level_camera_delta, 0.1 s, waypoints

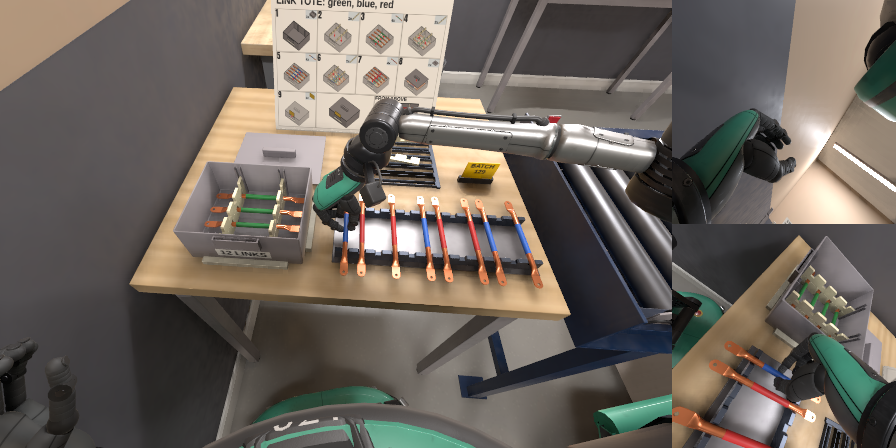R 24 452 327, 30 96 -3, -95 30 7, 0, tips 15 36 124, 16 57 125, 6 43 74, -10 40 65, -21 39 59. L -269 288 47, 33 -61 71, 89 46 -2, 21, tips 15 -29 124, 21 -64 126, 4 -65 125, -12 -65 122, -28 -67 110. Base. Head -10 49. Camera 481, 1 81 59, 100 -1 0

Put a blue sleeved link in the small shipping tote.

R500490500500499501500t501507498i501493498m500500496r500500496l501500497 L501500499500500500501t500500500l500500500 B500500500 E501498
